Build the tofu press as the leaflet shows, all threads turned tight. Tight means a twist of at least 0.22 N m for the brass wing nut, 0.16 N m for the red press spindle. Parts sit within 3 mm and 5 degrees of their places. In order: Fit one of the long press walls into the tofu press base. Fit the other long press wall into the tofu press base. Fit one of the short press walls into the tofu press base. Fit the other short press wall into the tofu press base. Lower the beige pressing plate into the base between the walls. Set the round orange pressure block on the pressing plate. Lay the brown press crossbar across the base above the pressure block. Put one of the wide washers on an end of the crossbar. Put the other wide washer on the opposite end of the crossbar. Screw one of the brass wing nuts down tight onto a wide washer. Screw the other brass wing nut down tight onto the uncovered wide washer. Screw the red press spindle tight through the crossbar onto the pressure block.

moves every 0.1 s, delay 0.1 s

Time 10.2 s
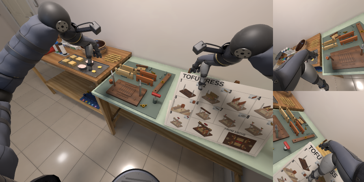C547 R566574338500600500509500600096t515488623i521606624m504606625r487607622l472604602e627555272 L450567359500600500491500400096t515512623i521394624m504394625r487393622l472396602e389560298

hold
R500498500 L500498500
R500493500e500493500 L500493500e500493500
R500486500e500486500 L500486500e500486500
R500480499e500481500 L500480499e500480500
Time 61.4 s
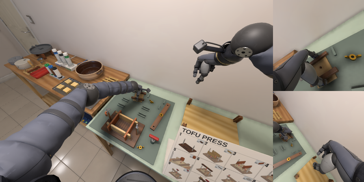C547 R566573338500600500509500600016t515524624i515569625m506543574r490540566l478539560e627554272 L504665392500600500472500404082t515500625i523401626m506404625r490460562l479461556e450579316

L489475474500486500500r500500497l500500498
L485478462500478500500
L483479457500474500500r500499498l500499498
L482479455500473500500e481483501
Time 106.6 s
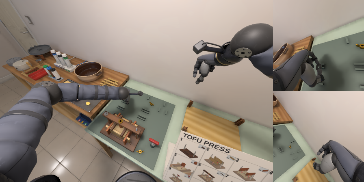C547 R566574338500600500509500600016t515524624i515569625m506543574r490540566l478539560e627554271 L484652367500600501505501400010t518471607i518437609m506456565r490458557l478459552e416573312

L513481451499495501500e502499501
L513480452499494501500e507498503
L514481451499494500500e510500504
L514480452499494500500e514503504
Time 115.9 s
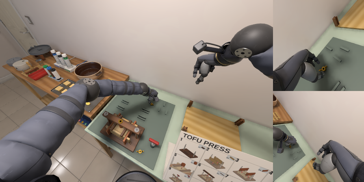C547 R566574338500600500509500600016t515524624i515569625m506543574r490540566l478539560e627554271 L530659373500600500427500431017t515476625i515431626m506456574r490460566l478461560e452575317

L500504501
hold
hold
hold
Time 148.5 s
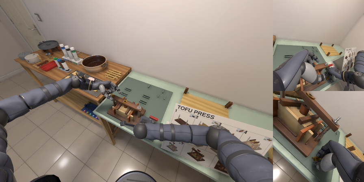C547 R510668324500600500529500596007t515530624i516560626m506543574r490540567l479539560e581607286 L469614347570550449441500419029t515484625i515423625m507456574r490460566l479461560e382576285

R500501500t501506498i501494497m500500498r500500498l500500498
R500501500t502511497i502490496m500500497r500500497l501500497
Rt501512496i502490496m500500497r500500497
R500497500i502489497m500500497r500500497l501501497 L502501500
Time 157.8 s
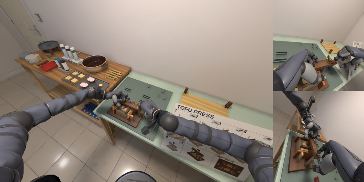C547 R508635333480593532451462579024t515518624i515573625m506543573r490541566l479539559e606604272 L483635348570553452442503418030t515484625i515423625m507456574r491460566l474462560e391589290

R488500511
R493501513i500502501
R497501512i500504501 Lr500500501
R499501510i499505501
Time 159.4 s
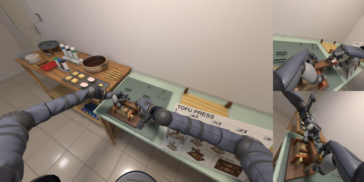C547 R504635339480593532451462579026t515519624i515577625m506543574r490541566l479539559e601605276 L483635348570553452442503419030t515484625i515423625m507456574r490460566l474463561e392589290

R510501511 Ll498499501
R513501508i499501500 Lr500499501
R515501505
R516502499i499499500
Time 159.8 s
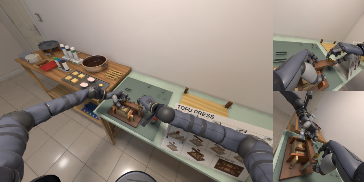C547 R508635342480593532451462578027t515519624i515578625m506543574r490541566l479539559e604603276 L484635348570553452442503419030t515484625i515423625m507456574r490460566l474462560e392589290

R514502493i499498500 Ll497500501
R510502489i500497500e511497491 Lr501500501
R505501487i500495500
R499501486i500494500
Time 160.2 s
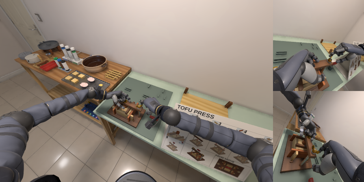C547 R513635338480593532451462579028t515518624i514580626m506543574r490541566l479539559e609602272 L483635348570553452442503418030t515484625i515423625m507456574r490460566l474462560e392589290

R493501487i501493500
R488501490 Ll497499501
R485501494i502494499
R483502500
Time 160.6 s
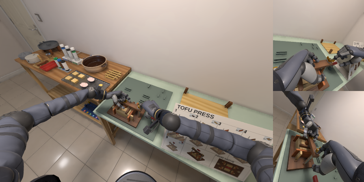C547 R510635333480593532451462579026t515518624i514575626m506543573r490541566l479539559e608604271 L483635348570553452442503418030t515484625i515423625m507456574r491460566l474462560e392589290

R483502505i501497500
R486501511
R491501515i500502501
R498501518i500504500 Ll497500502
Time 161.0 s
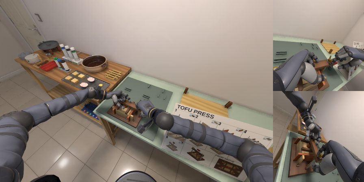C547 R504635335480593532451462579023t515518624i516570625m506543573r490541566l479539559e603606274 L483635348570553452442503418030t515484625i515423625m507456574r491460566l474462560e392589290

R503501518i500506500
R509501516i499507501
R513501513i499507501e509491501
R517501508i498507501e512490498 Ll496499502
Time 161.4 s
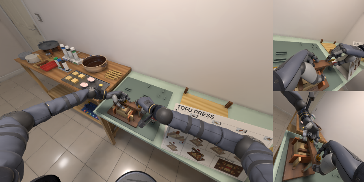C547 R505635341480593532451462578024t515519624i516573625m506543574r490541566l479539559e602605276 L484635348570553452442503419030t515484625i515423625m507456574r491460566l474462560e392589290

R518501503
R517502496
R513502491i499499499
R507501488i499497499
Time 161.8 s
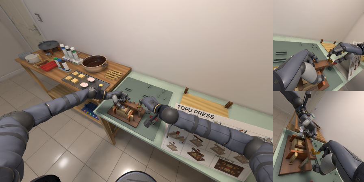C547 R512635340480593532451462578028t515519624i515581626m506543574r490541566l479539559e607602274 L483635348570553452442503419030t515484625i515423625m507456574r491460566l474462560e392589290

R503501486i500495499
R496501487i500493499
R491501488i501493499
R486501493i501493500
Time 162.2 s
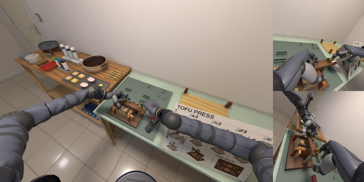C547 R512635334480593532451462579028t515518624i513579625m506543574r490541566l479539559e609603270 L483635348570553452442503418030t515484625i515423625m507456574r491460566l474462560e392589290

R483501497i502494500
R483501503 Ll495499501
R485501508i502497500
R489501514i501500501
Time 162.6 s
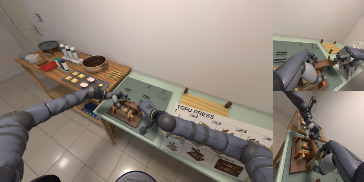C547 R506635333480593532451462579024t515518624i515571625m506543573r490541566l479539559e604606272 L483635348570553452442503418030t515484625i515423625m507456574r491460566l474462560e392589290

R494501517499500500500i500502501
R499500518494500497500i500503501e494487519 Ll495500502
R503497517489500493500i499506501e495478527
R505496514486500491500i499507501e493475528
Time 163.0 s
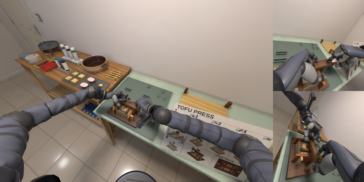C547 R504635339483595527450468581023t515519624i516570625m506543574r490541566l479539559e601605277 L483635348570553452442503418030t515484625i515423625m507456574r491460566l474462560e392589290

R505496511485500491500i499507500 Ll495500502
R505497507490500494500i499506500
Ri498504500
Ri498503500
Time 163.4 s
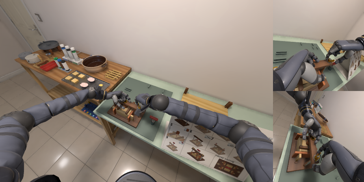C547 R506634341493599511447487584026t515519624i516576626m506543574r490541566l479539559e598596287 L484635348570553452442503419030t515484625i515423625m507456574r491460566l474463560e392589290

hold
Ri499501500 Ll494499502
Ri499500500
R500501503497502499500t500507500i500493500
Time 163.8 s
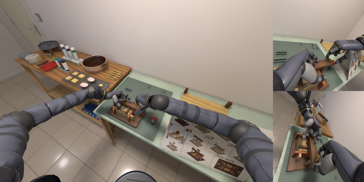C547 R506634341493599511447487584027t515519624i515578626m506543574r490541566l479539559e598596287 L483635348570553452442503419030t515484625i515423625m507456574r491460566l474463560e392589290

R499500505492506495500t500511500i500487500
R498499507489509494500i500487500
R498501506493509496500t500507499i501490498r500500499
R499503504497509499500t502519494i503478493m501500498r500500497l500501498 Ll494499503
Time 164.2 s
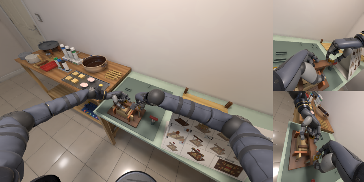C547 R505633342499600501455499589013t515528624i515569626m506543574r490541566l479539559e593594291 L484635348570553452442503419030t515484625i515423625m507456574r491460566l474462560e392589290

R500504503499510500500t502525491i504473490m501500497l501500497
R500503504500510500500t502515495i502484495r500500497l501501497 Lr501499501
R499502503500509500500t502512496i503484495m500500497r500500497l501501497 Ll493499503
R500503503500511500500t502513496i503485495m500500497r500500497
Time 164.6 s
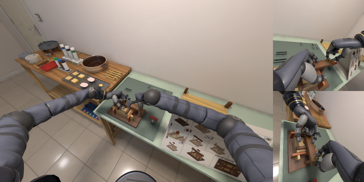C547 R505634343500600500468500595002t515535622i516562624m507543571r490541563l479539556e589596292 L483635348570553452442503418030t515484625i515423625m507456574r491459566l474462561e392589290

R500503503500515500500i502486495m500500497r500500497l500500498 Lr501500501l493499502
R499503503500518500500t502512497i500489497m500500497r500500497l500500498
R500503502500519500500t503509498i500492498m500500497l500500498e485504504 Lr502500501
R500503502500519500500t503506499i500495499m500500497r500501497l500501498
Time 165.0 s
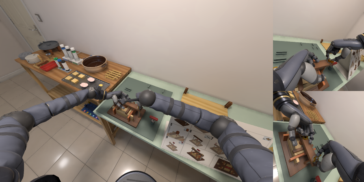C547 R504634344499600500490500599003t514534623i516561624m507543567r490541559l479540554e584598293 L483635348570553452442503419030t515484625i515423625m507456574r491459566l474462560e392589291

R500503503500519499500t503503499i500497499m500500497l500501498
R500503503500519499500t503502500i500499500m500501498 Lr501501501
R500503502500519500500t502501500i499501500m500501500r499501500l500501500
R500503502500520500500t503500500m500501502r499501502l500500502 Ll493499503
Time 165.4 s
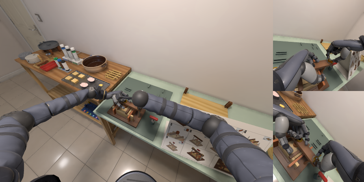C547 R504633344500600500518500598005t514533623i516561625m507544564r490541557l478541551e577600294 L483635348570553452442503419030t515484625i515423625m507456574r492460566l473463560e392589290

R501503502500520500500t503500500i499502500m500500504r500500503l500499503
R501503502500520500500t502500500i500501500m500500504r500499504l501499503 Ll493498503
R500503502500519500500m499499504l501499503
R500502502499519500500t502503500i500498500e481500503 Lr501500500
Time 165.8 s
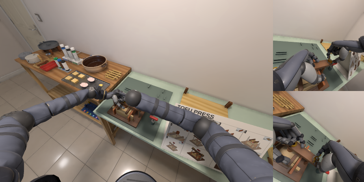C547 R504634343499600501548500588007t513531624i516562624m507544568r490541561l479540555e567603294 L484635348570553452442503419030t515484625i515423625m507456574r492460566l473463560e392589290

R500502502499519500500t503504499i500496499m500500501l501500500e483496505 Lr501499500
R500502502500519500500t503505499m500501498r500501498l500500498e490480515 Ll493498504
R500502502500520500500t504503500i500497500e495463523
R501502502499520499500t504502500i499498500e494459523
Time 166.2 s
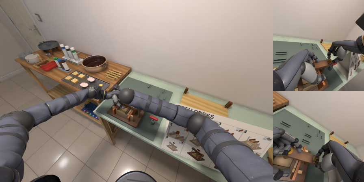C547 R504634344499600501568500573006t511532623i516562624m506544568r490541561l479540555e563599297 L484635348570553452442503419030t515484625i515423625m507456574r492459566l473463560e392589290

R501502502499520500500t504502500i499499500e490465518
R501502502500520500500t505501500m500500501r500500501l500500501e488472513
R501502501500520500500i499500500m500499502r500499502e487477509
R501502501499519500500t505502500l501500502e486481507
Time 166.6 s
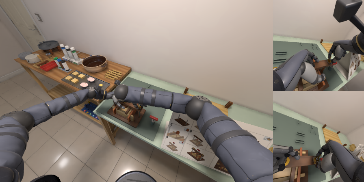C547 R504634344500600501586499551007t510531624i516561625m506544568r490542560l478540554e559583305 L484635348570553452442503419030t515484625i515423625m507456574r492459566l473462560e392589290

R500502501499519500500i499501500m500500503r500499502l501500502e486484505
R500502501499519500500t506500500r500500502e486488503 Ll493498504
R500502501499518500500i499502500m500500502l500500502e487489502
R500502501499516501500t507500501m500500502r500500502e491492501
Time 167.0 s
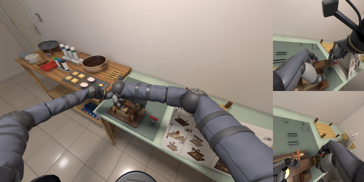C547 R505634344500600501597499525007t508530623i517561625m506544571r490541563l479540557e553576308 L484635348570553452442503419030t515484625i515423625m507456574r492459566l473463560e392589290

R500502500499513501500i498501501e492494501
R500502500499511500500t508504500i498499500m500501500r500499500 Lr501501501
R500502500499510500500m500500498r500500498l500500499e493498500
R499502500499507500500t509503500l500500498
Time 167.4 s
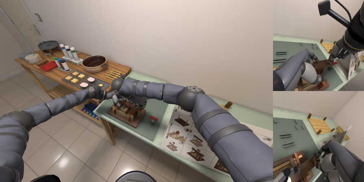C547 R505634344500600501600500508007t506530623i517561625m506544572r490540564l479540558e550573308 L484635348570553452442503419030t515484625i515423625m507456574r492460566l473463560e392589290

Rt509502501i498501500
Rt509501501i498501500l501500500
R499502500499501501500i498502500m500500501r500500501
hold
R500501501500500500500l500500501 Lr501499500
Rm500500501r500500501
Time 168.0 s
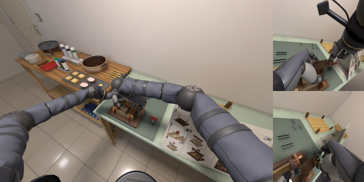C547 R505634344500600501600500504007t506530623i517561625m506544571r490541563l479540557e549573308 L484635348570553452442503419030t515484625i515423625m507456574r492460566l473463560e392589290

hold
Rm500500501 Ll493498505
R500501502500500500500
hold
hold
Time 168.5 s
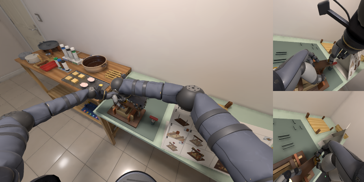C547 R505634344500600502600499505007t506530623i517561625m506544572r490541564l479540557e549572308 L484635348570553452442503419030t515484625i515423625m507456574r492459566l473463561e392589290

hold
R500501501498494500500
R500502500498486500500t509499501i498503501m500500501r500500501l500499501 Ll493497503
R500502500499482500500t508495501i498507501r500500502 Lr501501501
R500502501499481500500t507493501i499509501m500500502l500500502 L501511497
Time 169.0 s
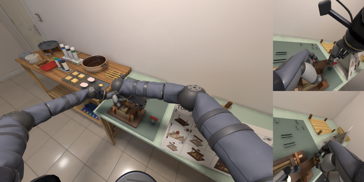C547 R505634344500600501599500515007t508530624i516562625m506544572r490541564l479540558e551572309 L484635348570553452442503419030t515484625i515423625m507456574r492459566l473463561e392589290

R500502501499480500500t506492500i499509500l500500501 L501506497
R501499501500481500500t504494500i499507500 L501499497
R505489500500488500500t502497500i500503500e513486503 L501491497
R509482497500494500500t500502500i499500500e516478503 L500483499r500500499l494498504
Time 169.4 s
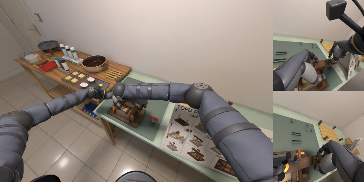C547 R505634343500600500590500543020t515522624i515571625m506544574r490541566l478539559e556570309 L483634347570552451442502419030t515484625i515423625m507456574r492459568l473462560e391589290

R516491493500489500500t500509499i501493499m500500499e526482501 L493475504r503500498l496499501
R525507490500480500500t499504500i500496500m499500500e536492498 L484473511499499500500r505500498l498499500
R532520487499475500500t500509498i501491498m500500499r500500499e545498494 L472481521501497501500l498499499
R535526486499474500500t500498500i500501500m500500501r500500501e549501490 L462493529502495502500r504501499
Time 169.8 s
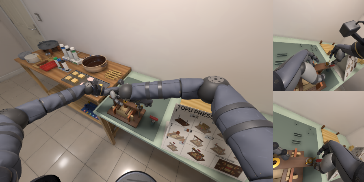C547 R512631341500600501580499560013t515527624i516568625m506543574r490541566l478539559e567563309 L480625349570551450442500418030t515484625i515423625m507456574r494459567l472462559e389584290

R534527486500476501500e545500488 L456500533502494503500l498499501
R530525487500479501500i499503501r500500501e539501487 L455504533501495503500l498499501
R521522491500485500500 L457509531501495503500
R512521494500491500500 L461515529502495503500r503500500
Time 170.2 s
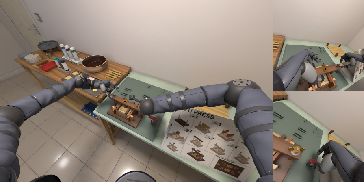C547 R525642335500600500554500584015t515526624i516568625m506543574r490540566l478539559e586563304 L462624362572554457448500414030t515484625i515423625m507456574r495460567l471462557e388582290

R505513498 L472525521502496502500
R501505500 L485531511
L499526501
L509516495t500495500i500504500r503499499l500499503
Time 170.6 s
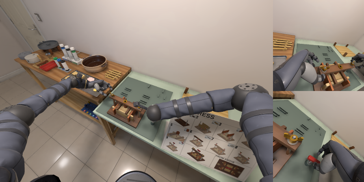C547 R529648333500600500547500588015t515525624i515568625m506543574r490540566l478539559e590565302 L450633371573557462453501412030t515484625i515423625m507457574r495461567l471462557e394586294

L512509493
L510507494t500495500i500505500
L507505496t500495500i500504500l500499502
L504503499t500495500i500504500
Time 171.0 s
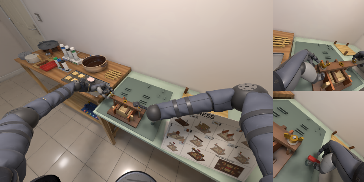C547 R529648333499600500547500588015t515525624i515568625m506543574r490540566l478539559e590566303 L454638369573557462453501412023t515480625i515426625m507457574r495461567l471462558e395589293

Li500504500
Lt500495500i500504500
L500500499t499500500i500504500
Li500505500r501499499l501499502
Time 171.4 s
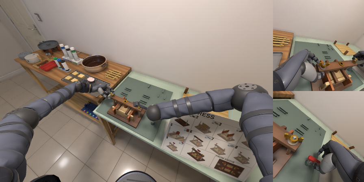C547 R529648333500600500547500588015t515525624i515568625m506543574r490540566l478539559e590566303 L455639369573557462453501412018t515476625i515431625m507457574r495461567l471462558e395589293

L501502500t500489497i501509498m500500499r500500499l503499501
L501504500t502478494i503519494m500500497r499501498l503499499
L500506499t503470490i504526490r498501497l504498497
L500507499m500500497r498501497
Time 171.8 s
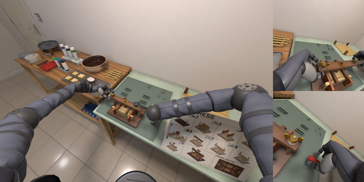C547 R529648333500600500547500588015t515525624i515568625m506543574r490540566l478539559e590566303 L455640369573557462453501412015t515475624i515433625m507456573r495460566l472462558e395589293

Lt502471490i504526490m500500497r498501497l503498497
L500506499499500501500m500500497r499500497
Lt501471490m500500497r499500497l502498498
Lm500500497r499500497l501499498
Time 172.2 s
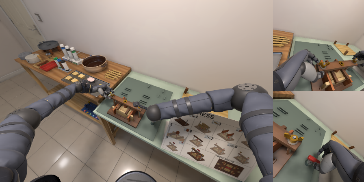C547 R529648334500600500547500588015t515525624i515568625m506543574r490540566l478539559e590566303 L455640369573557462453501412014t516474624i516433625m507456569r492461562l476459554e396590293

L500506499m500500497r499500497l501499498
Lr500500498l500500499
Lm500500497r499499498l501500499
hold
hold
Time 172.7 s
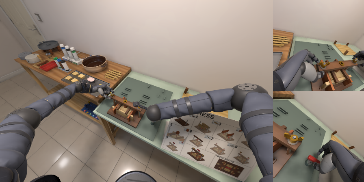C547 R529648334500600500547500588015t515525624i515568625m506543574r490540566l478539559e590566303 L455640369573557462453501412014t516474624i516433625m507456564r491461558l477458551e396590293

Lm500499499r499499499
hold
R500500500
R500500499 Lr500498499
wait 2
